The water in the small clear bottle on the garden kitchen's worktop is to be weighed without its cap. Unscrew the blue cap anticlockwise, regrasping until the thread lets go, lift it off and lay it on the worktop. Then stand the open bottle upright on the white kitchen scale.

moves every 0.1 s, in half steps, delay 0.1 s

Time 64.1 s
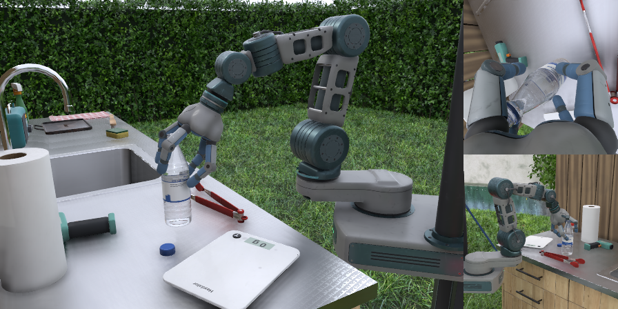C516 R466568460448585488575538446078t500451657i549500658m500549658r451500658e566498493

Rt500505500i495500500m500495500r505500500
Rt500505500i495500500m500495500r505500500
Rt500505500i495500500m500494500r505500500
Rt500505500i495500500m500494500r505500500
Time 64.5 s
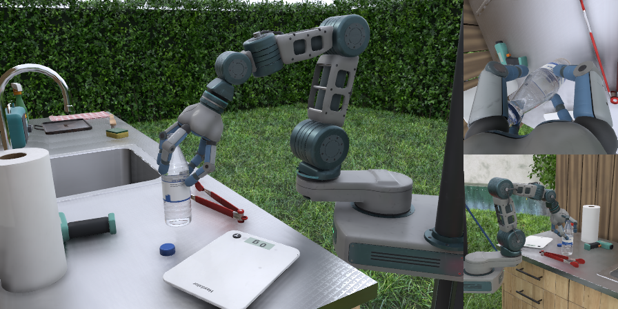C516 R466568460448584487575538446067t500458657i544500658m500543658r457500658e566498493

Rt500505500i499500500m500499500r505500500
Rt500505500r505500500
Rt500501499i497500499m500496499r502500499
Rt500507498i486500497m500485496r511500497
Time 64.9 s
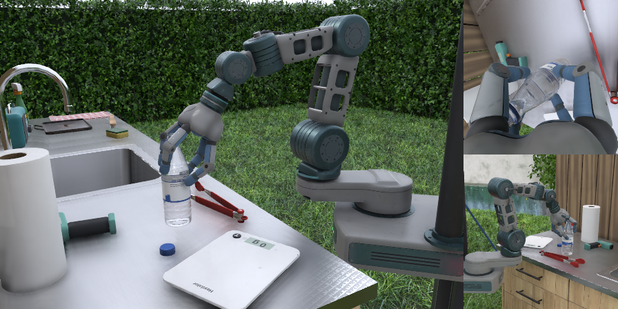C516 R466568460448584487575538446064t500460658i544500658m500543658r460500658e566498493

Rt500513495i476500492m500475492r521500492
Rt500518494i471500490m500471489r527500490
hold
R500494500
